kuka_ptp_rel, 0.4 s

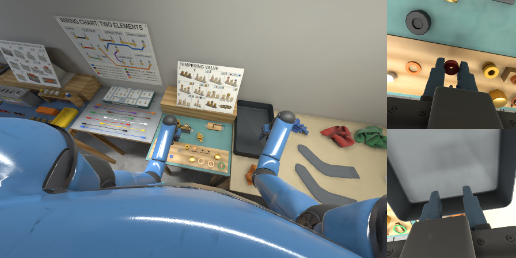R joints 18 20 87 0 -107 -18, 530 -361 141, 0 0 -100, 0 -100 0, 36. L joints -1 2 97 0 -100 1, 450 209 69, 0 -1 -100, 0 -100 1, 23. Torso joints 758. Base. Head 11 60. Camera 96 12 882, 49 9 -87, 19 -98 0

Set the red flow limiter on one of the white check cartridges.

L: PTP_REL {A1 6.09, A2 11.78, A3 -11.16, A4 -0.01, A5 -0.63, A6 -6.09}
L: GRIP(19.1)
